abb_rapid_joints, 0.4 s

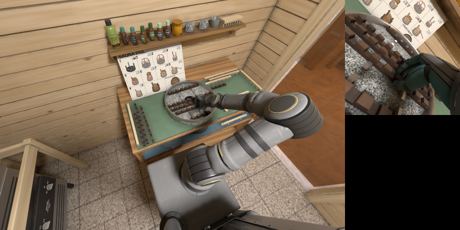R joints 98 44 58 127 -17 -1 -40, 415 -206 70, 12 1 -99, 99 -1 12, 17, tips 12 25 104, 21 55 105, 5 54 105. Torso joints 519. Base. Head -22 56. Camera 5 131 718, 51 -21 -83, -37 -93 0
MoveAbsJ [98.5,43.5,58.2,127.3,-17.2,-1.0,-39.6], vmax, fine, tool0;
g_MoveTo 17.1;
Set_thumb [12.3,24.7,104.1];
Set_index [20.8,54.6,105.4];
Set_middle [5.1,54.2,105.0];
Set_torso [518.5];
Set_base [0.0,0.0,0.0];
Set_head [-22.0,56.3];

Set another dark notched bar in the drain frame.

MoveAbsJ [100.7,42.0,61.2,127.8,-16.8,0.9,-39.2], vmax, fine, tool0;
g_MoveTo 17.9;
Set_thumb [12.4,24.1,104.1];
Set_index [20.8,54.7,105.3];
Set_middle [5.0,55.1,105.4];
Set_base [0.0,0.1,0.0];
